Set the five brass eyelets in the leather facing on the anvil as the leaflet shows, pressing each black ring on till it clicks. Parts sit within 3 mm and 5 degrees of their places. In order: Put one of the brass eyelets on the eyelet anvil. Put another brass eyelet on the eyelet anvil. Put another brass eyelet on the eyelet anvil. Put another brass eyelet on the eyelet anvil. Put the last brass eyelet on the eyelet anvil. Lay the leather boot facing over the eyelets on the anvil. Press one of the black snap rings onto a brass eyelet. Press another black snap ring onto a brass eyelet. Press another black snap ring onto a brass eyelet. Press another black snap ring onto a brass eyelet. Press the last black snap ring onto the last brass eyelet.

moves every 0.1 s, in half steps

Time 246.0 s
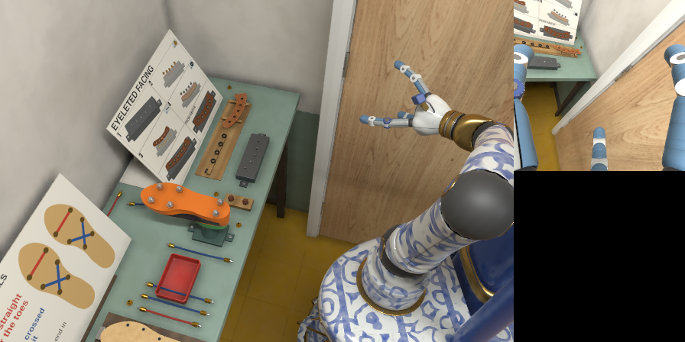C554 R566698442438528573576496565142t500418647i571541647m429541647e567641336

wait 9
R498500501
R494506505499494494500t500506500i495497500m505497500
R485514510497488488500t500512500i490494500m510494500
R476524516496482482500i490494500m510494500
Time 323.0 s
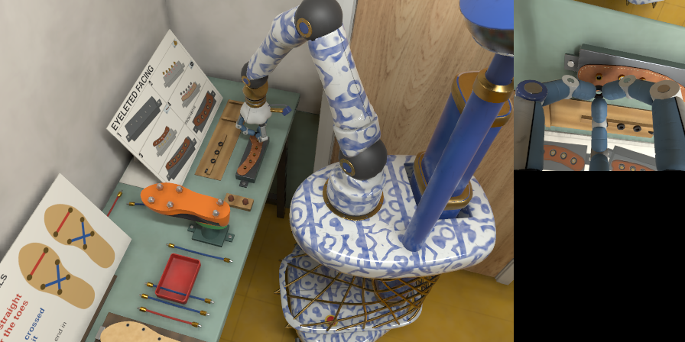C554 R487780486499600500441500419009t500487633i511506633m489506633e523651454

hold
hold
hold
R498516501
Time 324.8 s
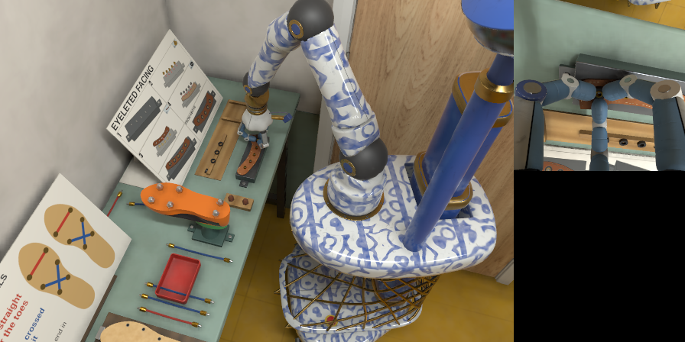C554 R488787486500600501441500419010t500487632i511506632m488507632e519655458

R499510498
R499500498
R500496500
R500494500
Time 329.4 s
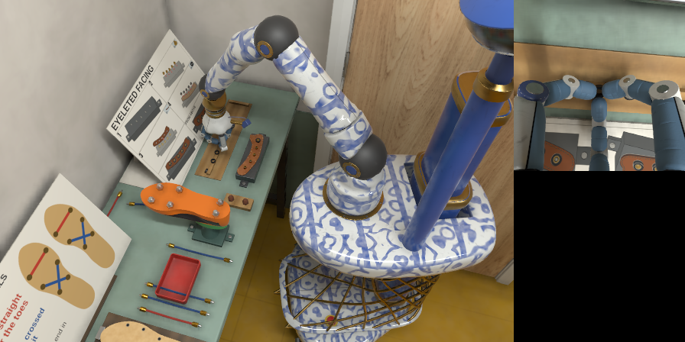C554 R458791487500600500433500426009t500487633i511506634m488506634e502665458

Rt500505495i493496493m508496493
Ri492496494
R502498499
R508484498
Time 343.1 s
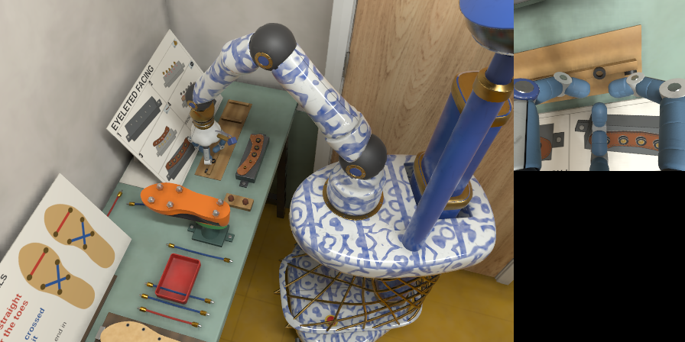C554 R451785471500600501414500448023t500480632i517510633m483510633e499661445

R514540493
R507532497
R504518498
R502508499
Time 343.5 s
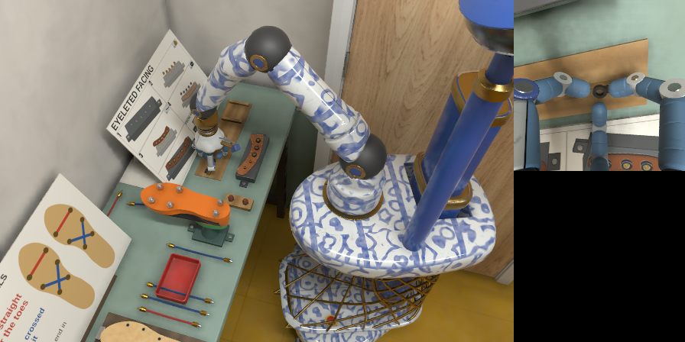C554 R453791470500600501414500448023t500480632i517510633m483510633e497663446

hold
hold
Rt500503500i498499500m503498499
Rt500505500i496498500m505497499
Rt500505500
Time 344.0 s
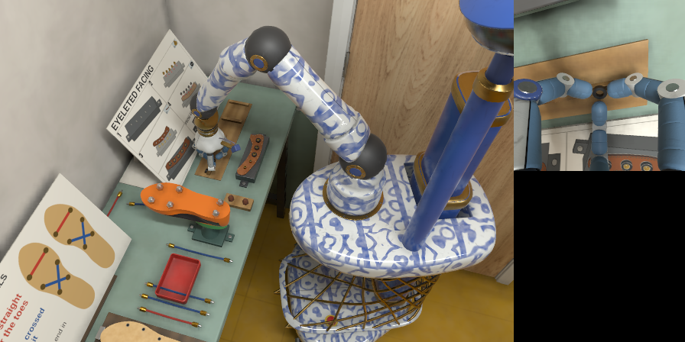C554 R453791470500600501414500448019t500483632i516509633m485509633e497663447

Rt500504500i496497500m504498500
Rt500504500i496497500m504498500
Rt500504500i496497500m504498500
Rt500504500i495498500m504498500
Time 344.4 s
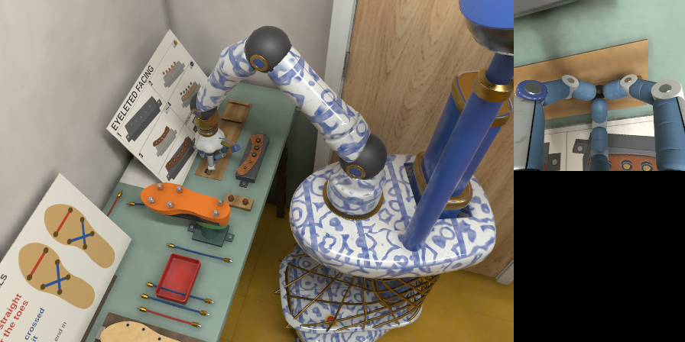C554 R453791470500600501414500448010t500487633i512506633m489507633e497663447

Rt500500499i498499498m502499498
Rt500502497i495497496m504497496
Rt500504496i492496493m507496494
R500496500
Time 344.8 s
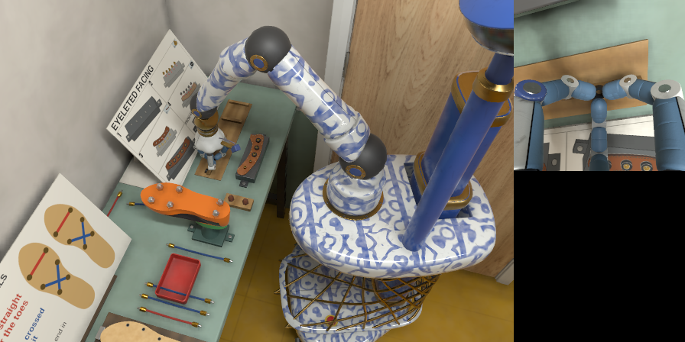C554 R453791470500600501414500448010t500487632i511506633m489506633e497663447

R506484499t500505497
R519470498
R544462494i493496495
R566460490
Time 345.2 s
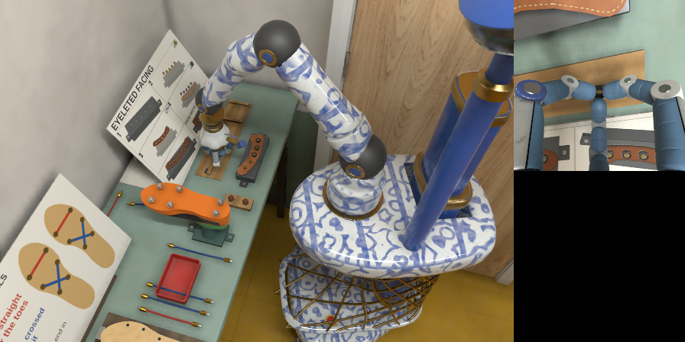C554 R457786470500600501414500448010t500487632i511506633m489506633e502659445

R582464490
R590468488
R585478488
R576488488
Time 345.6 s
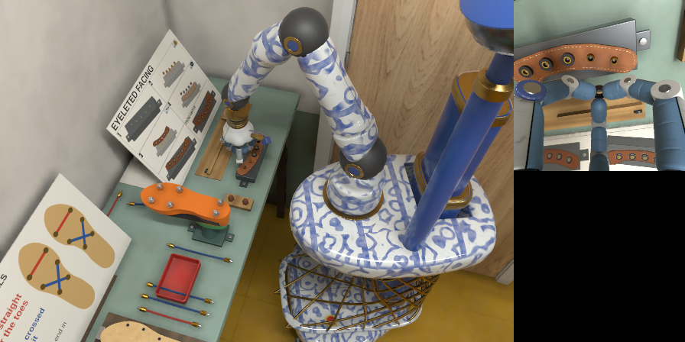C554 R475779467499600501414500449010t500487632i511506633m489506633e514650442

R552502493
R530510497
R513510498
R504504498499500498500
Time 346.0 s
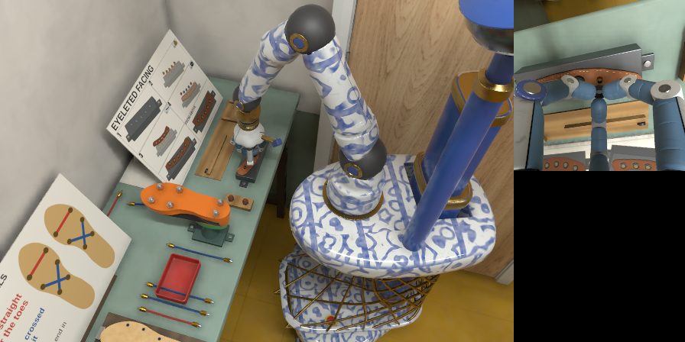C554 R482781466500600501414500449010t500487632i511506633m489506633e518648442

hold
hold
R498516501
R498530501
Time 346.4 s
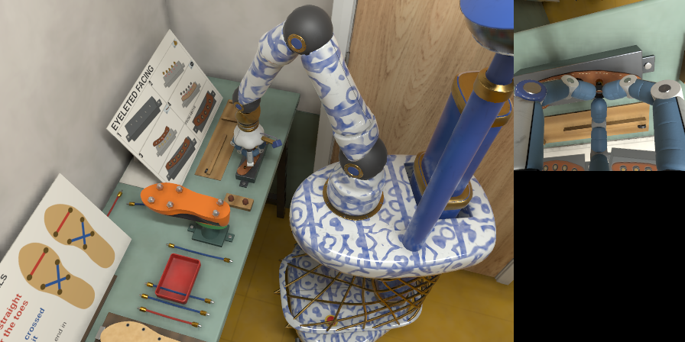C554 R482783466500600500414500449010t500487632i511506633m489506633e516649442

R496530502
R498520501
hold
hold
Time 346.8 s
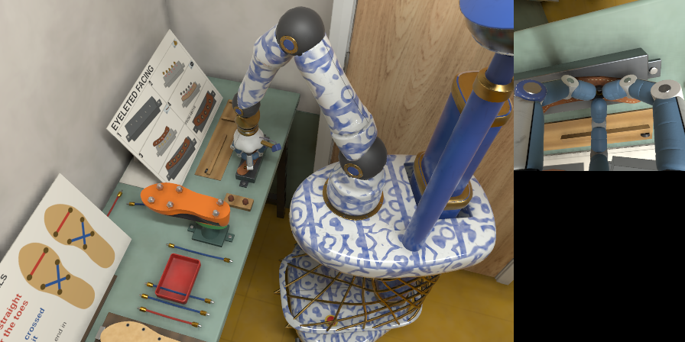C554 R482786466500600500414500449010t500487632i511506633m489506633e513651445

R500500500
hold
R500502500t500507496i491494493m510496493
R500508500t500512492i485491487m516492487
R500514500t500516488i480488481m521489481
R500522500
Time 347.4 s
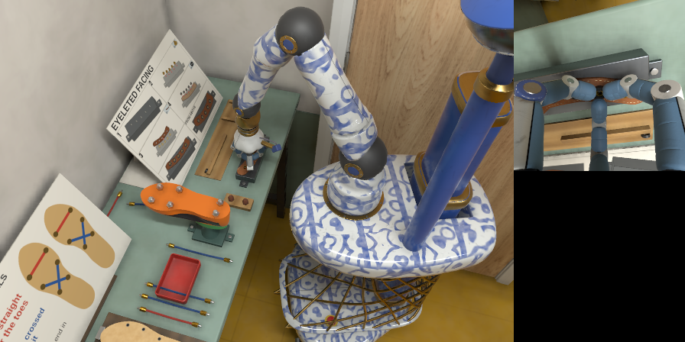C554 R482787466500600501414500449010t500487632i511506632m488506632e512652445

R499526498i479488481
R499526498
R497522499
R500512500
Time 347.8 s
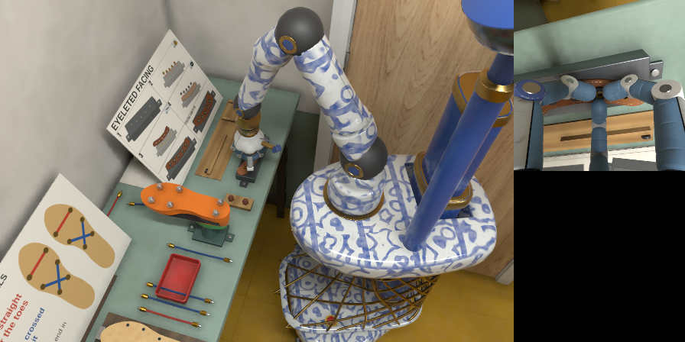C554 R482787466500600501414500449010t500487631i511506632m488506631e512652445

R500500500
R500496500
R500494500
R497494499
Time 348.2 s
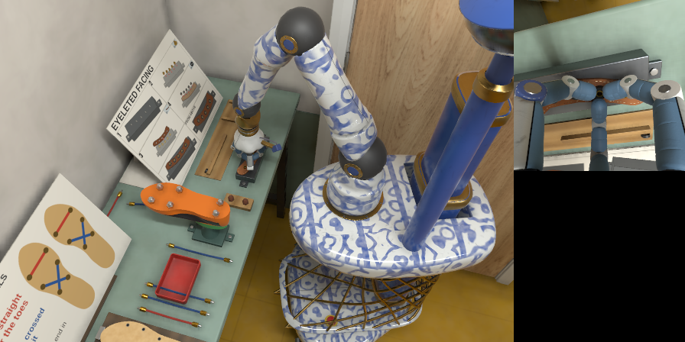C554 R482787466500600500414500449010t500487632i511506633m488506632e513651445

hold
hold
hold
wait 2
R500502500t500514490i481489483m520489483
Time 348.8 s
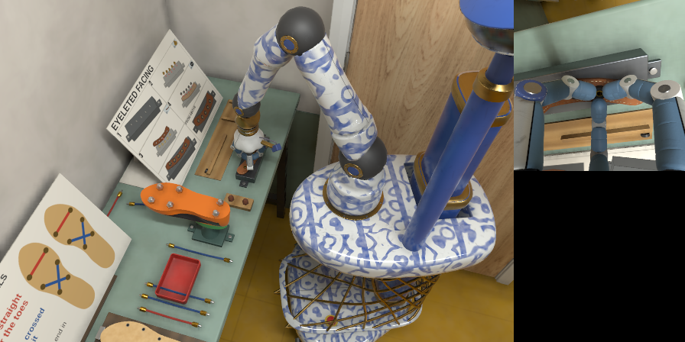C554 R482786466500600500414500449010t500487632i511506633m488506633e513651445

Rt500507495i491495493m510495493
R498502501t500499500i500500501m501500500
R497498499i501501500m499501500
R491484500500498500500t500498500i502501500m498501500
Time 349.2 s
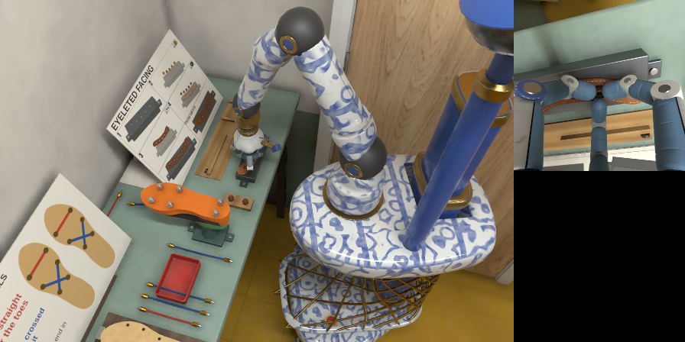C554 R482787466500600500414500449010t500487632i511506633m489506633e513651445

R479468499500496500500t500497500i503502500m497502500
R451470495500492500500t500495500i505503500m495503500
R422478491500486500500t500490500i509505500m491505500
R401492488500484500500t500489500i510506499m491506500
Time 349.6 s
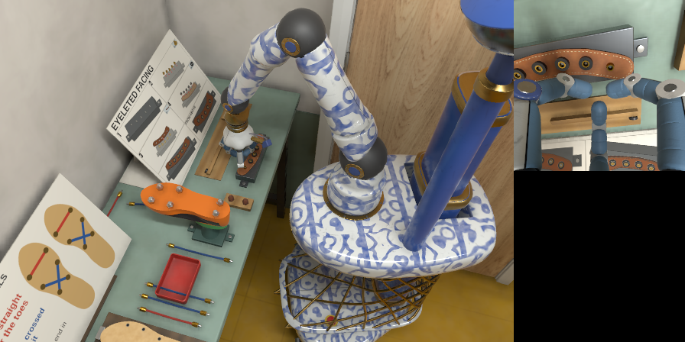C554 R472781465500600500417500444021t500481632i516509633m484509633e512651442

R399500489500484500500
R404506489500484500500
R413512491498484501500i502501500m498501500
R434514492499488503500
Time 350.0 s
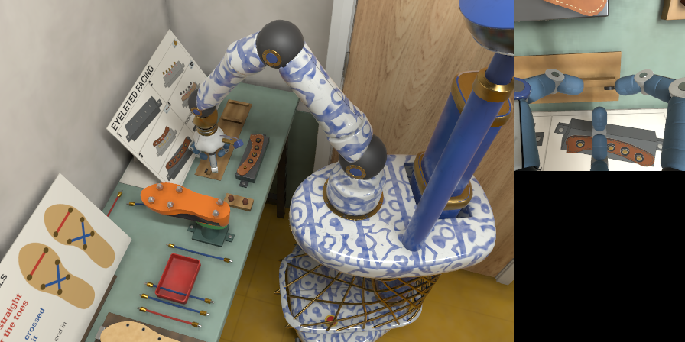C554 R454782463501600500424501435037t500473632i523514632m477513633e502658443

R455512495
R479506497501498502500
hold
hold
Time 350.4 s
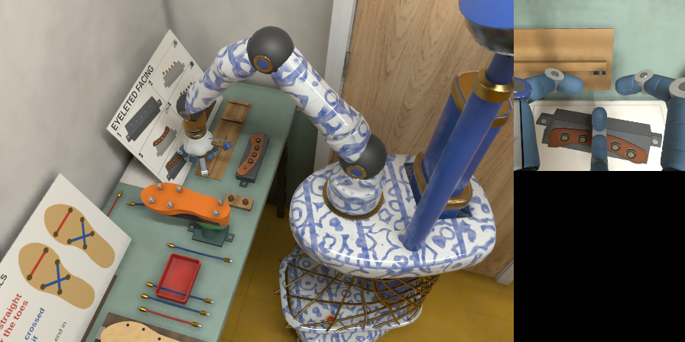C554 R446784462500600500427500432038t500473632i523514632m477513633e498661443

R501498502
R502502499
R512514497
R525530492500498500500
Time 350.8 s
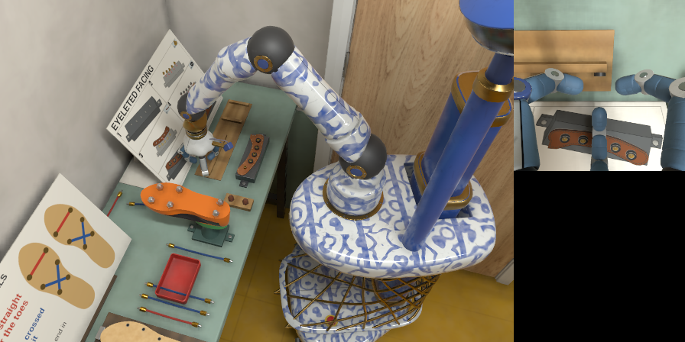C554 R447785462500600500427500432038t500473632i523514632m477513633e498661443

R527538491
R522536491
R517524494
R513514496
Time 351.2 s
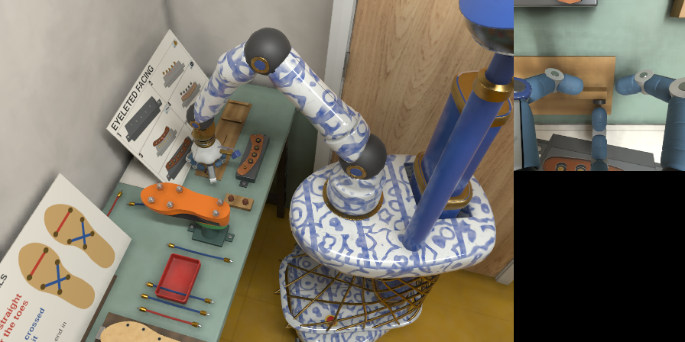C554 R452792460500600500427500432038t500473632i523514632m477513633e497663444

R510502497
R508494498
R511492499
R513492498
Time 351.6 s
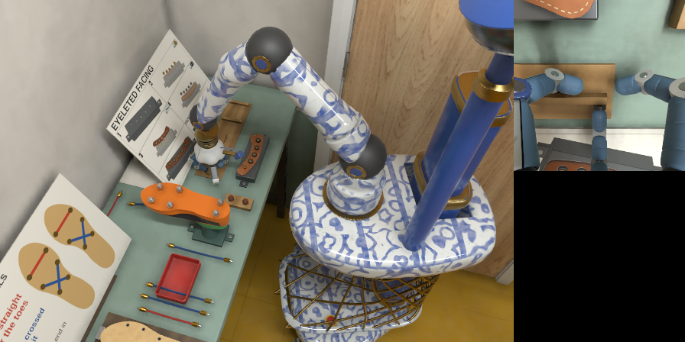C554 R454791460500600500427500432040t500473632i523514632m474515634e498662444

R512496497m503498498
R513498496m505497498
R512496497
R506490499m501499500
